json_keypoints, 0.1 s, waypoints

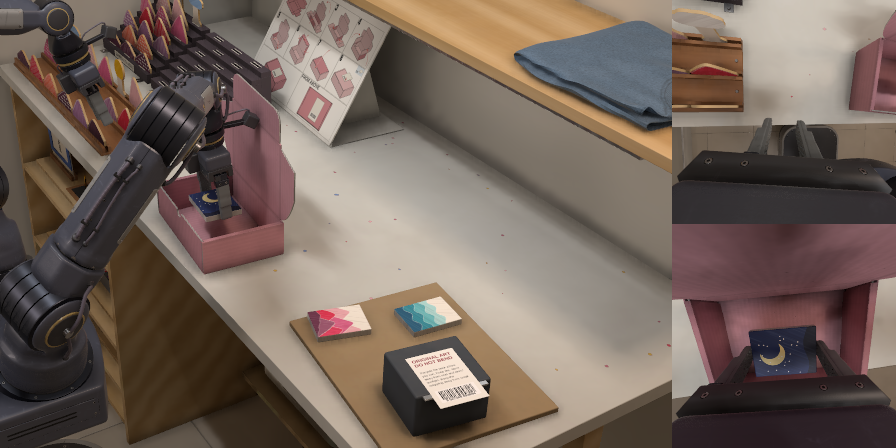R 452 7 74, 10 -1 -99, -8 -100 0, 89. L 365 331 131, 30 -14 -94, -6 -99 12, 34. Base. Camera -262 -1525 1043, 46 72 -52, 85 -53 2
{"right": {"points": [439.7, 8.0, 192.9, 456.6, 61.8, 73.8, 447.8, -47.2, 73.4]}, "left": {"points": [328.3, 347.0, 243.7, 363.2, 303.9, 133.9, 366.4, 357.4, 127.2]}, "base": [0.0, 0.0, 0.000]}

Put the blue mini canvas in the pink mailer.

{"right": {"points": [440.0, 7.2, 155.0, 457.5, 59.6, 35.9, 447.9, -46.7, 35.5]}, "left": {"points": [328.2, 346.4, 243.7, 363.4, 303.6, 133.9, 366.4, 357.2, 127.3]}, "base": [0.0, -0.2, 0.000]}
